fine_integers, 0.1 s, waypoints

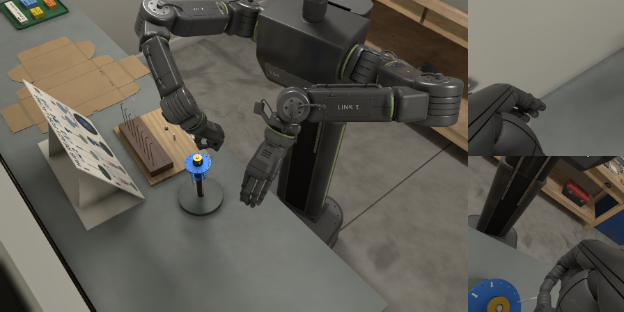R 462 -57 241, 15 -9 -98, -83 53 -17, 0, tips 14 34 91, 16 42 92, 6 38 53, -9 36 47, -19 35 43. L 547 160 346, 0 0 -100, -100 0 0, 81, tips 13 10 103, 18 -89 104, 3 -90 105, -11 -90 102, -24 -88 86. Base. Camera 1070 479 1155, -52 -39 -76, -60 80 0
46176,-5665,24140,-14683,26664,-2306,0,1412,3375,9092,1608,4237,9180,576,3808,5268,-865,3575,4721,-1862,3524,4274,54661,16005,34605,22220,-22185,-46,8060,1265,1034,10330,1774,-8904,10425,333,-8954,10525,-1054,-9011,10210,-2367,-8788,8574,0,0,0

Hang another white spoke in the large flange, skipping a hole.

46228,-5423,18972,-21966,19075,-2864,0,1711,4975,7994,1906,2832,8180,571,3687,5378,-866,3579,4818,-1776,3522,4362,54590,16023,34645,22224,-22195,-26,8060,1265,1034,10330,1774,-8904,10425,333,-8954,10525,-1054,-9011,10210,-2367,-8788,8574,-7,8,1
